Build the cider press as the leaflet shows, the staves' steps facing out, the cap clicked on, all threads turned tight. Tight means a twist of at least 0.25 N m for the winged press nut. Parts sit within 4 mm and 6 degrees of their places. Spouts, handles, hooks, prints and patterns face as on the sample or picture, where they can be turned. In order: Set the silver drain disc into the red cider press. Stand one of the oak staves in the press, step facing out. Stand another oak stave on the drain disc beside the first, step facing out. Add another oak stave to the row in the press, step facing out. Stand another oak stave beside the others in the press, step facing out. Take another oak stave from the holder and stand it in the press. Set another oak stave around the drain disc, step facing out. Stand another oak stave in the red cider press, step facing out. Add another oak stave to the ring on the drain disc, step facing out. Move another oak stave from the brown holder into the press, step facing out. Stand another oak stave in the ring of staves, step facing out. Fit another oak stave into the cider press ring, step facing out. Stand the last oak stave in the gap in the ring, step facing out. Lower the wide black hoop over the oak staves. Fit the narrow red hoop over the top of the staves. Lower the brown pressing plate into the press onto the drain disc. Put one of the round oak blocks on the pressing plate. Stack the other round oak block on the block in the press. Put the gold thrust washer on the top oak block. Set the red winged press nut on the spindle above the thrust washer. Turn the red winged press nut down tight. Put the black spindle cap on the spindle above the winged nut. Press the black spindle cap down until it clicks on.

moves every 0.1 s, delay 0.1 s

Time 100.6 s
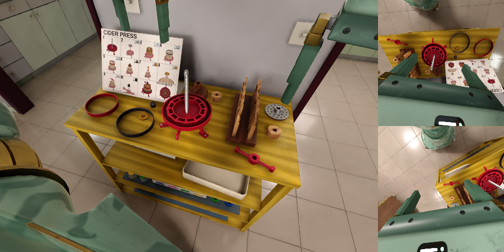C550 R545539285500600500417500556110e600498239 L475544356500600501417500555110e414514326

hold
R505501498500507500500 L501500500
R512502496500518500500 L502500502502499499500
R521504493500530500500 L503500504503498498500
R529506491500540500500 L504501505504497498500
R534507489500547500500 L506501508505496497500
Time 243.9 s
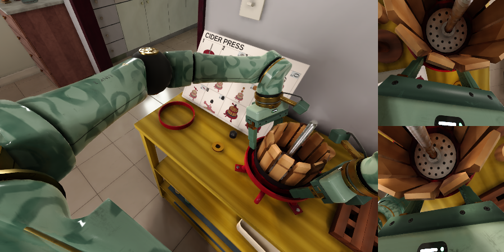C550 R577614295487595528590499544082e623552219 L559612330515594471410501456081e480553332

R501496498 L499499498
R503496494 L496498503498500499500
R504497491 L494498508
R504498491 L495498509
R503499493 L496498507
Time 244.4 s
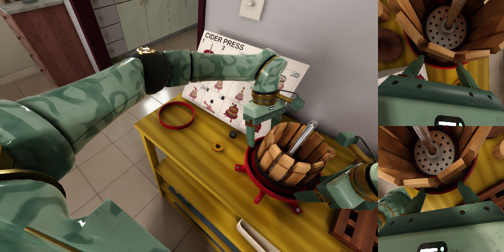C550 R579613292486594530590499544080e624551215 L558612332516594469410501456080e479553332

R502499496
hold
hold
hold
R502492494 L498494504
R506483488500501500500 L495486509
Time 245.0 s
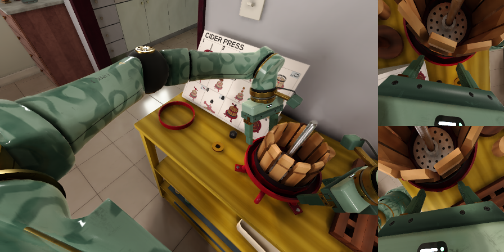C550 R580612291486594530590499544080e625551213 L557612333516594469410501456080e478553332

R514472482499505500500 L490477517501500500500
R522464479499510500500 L485472523502500501500
R527460478498514500500 L475473527504499502500
R530458477497516500500 L463479528505498503500
R531457477497518500500 L453490525505498504500
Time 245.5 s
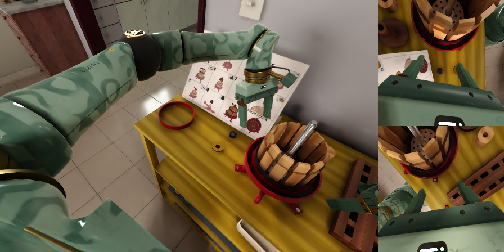C550 R588597282490595531595500532080e628543201 L550600343515595472410501456080e473545335

R531456477498518499500 L448499521505498504500
R532456477498518499500 L446504517505498503500
R532456477497518500500 L445507515505499503500
R531457477497519500500 L445508515504499503500
R531457478498518500500 L446508515504498503500
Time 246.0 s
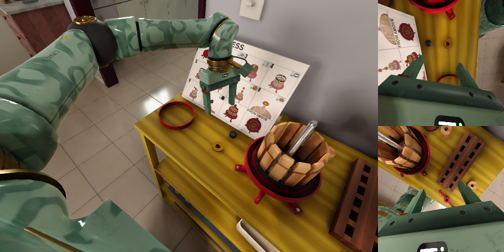C550 R605574270500596529600500499080e628534186 L523600354510598482412500452080e449541339

R529461479498517500500 L446508515505498504500
R524466482498514500500 L446508515505499504500
R517476487498510500500 L446508515504499503500
R511485492498507500500 L445510515505498503500
R505493496 L447513515505498504500
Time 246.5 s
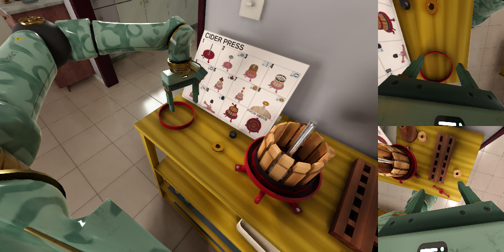C549 R619555260507596526596501472080e626528179 L494604363506599490413500450080e426541336

L451517514505498504500
L466525510505498503500
L482532505504499502500
L493528501502499502500
L498518500
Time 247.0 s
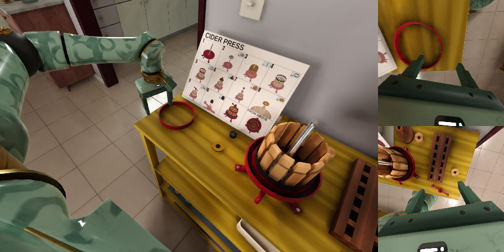C549 R620554259508597525595500469080e626528179 L473616369501600499415500447080e414544331

L500508500501500500500
L500503500
hold
hold
hold
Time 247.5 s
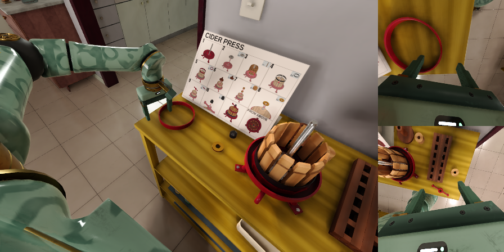C550 R620554259508597524595500469080e626528179 L473621369500600500415500447080e414546331

L502505499500500500460
L502512498500500500460
L502517498500500500460
L501519499
L500515500
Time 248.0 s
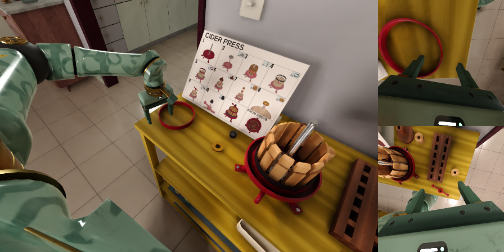C550 R620554259508597524595500469080e626528179 L474627368500600500415500447080e416548331

L499510499500500500460
L500504499500500500482
hold
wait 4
L500499500500500500474
hold
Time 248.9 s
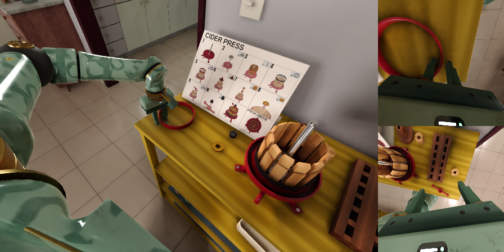C550 R620554259508597524595500469080e626528179 L474631368500600500415500447026e417550331

hold
hold
L500496500
L500489500
L500477500500501500500
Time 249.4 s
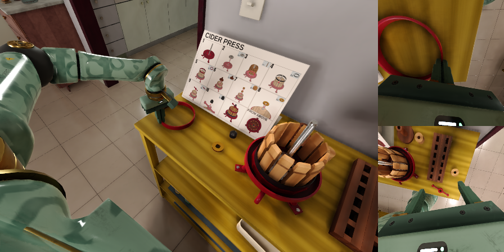C550 R620554259508597524595500469080e626528179 L474630368500600500415500447004e417550331

L500465500501503499500
L502455498501506499500
L506451495500508500500
L514453489499510500500
L523457482500510500500
